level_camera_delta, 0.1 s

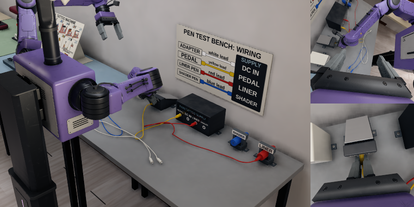R -11 971 1746, 36 86 35, 69 1 -72, 12. L -204 617 1747, 36 74 -57, -65 -24 -72, 94. Base. Camera 1023, 0 49 87, 100 0 0

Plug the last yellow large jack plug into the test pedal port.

R500499498500500500515 L500500499500500500500 B500500500
